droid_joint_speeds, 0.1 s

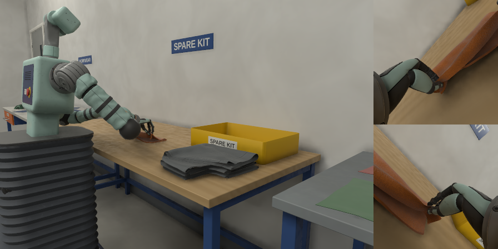R joints 41 29 -58 110 10 -94 104, 515 -61 58, 47 0 -88, 88 -1 47, 0, tips 12 30 106, 21 42 105, 2 42 107. L joints 26 34 -36 116 26 -89 79, 496 154 37, 24 0 -97, -97 0 -24, 2, tips 12 -34 103, 13 -49 104, 4 -49 104. Torso joints 249. Base. Camera -288 -1369 349, 63 76 -16, 77 -63 0

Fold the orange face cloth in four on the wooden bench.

[0.08, -0.02, 0.17, -0.07, 0.46, -0.05, -0.18, 1.00, 0.000, 0.000, 0.000, 0.000, 0.000, 0.000, 0.000, 0.000, 0.000, 0.04, 0.07, -0.01, 0.01, -0.07, 0.11, 0.04, 1.00, 0.000, 0.000, 0.000, 0.000, 0.000, 0.000, 0.000, 0.000, 0.000, 0.004, 0.000, 0.000, 0.00]
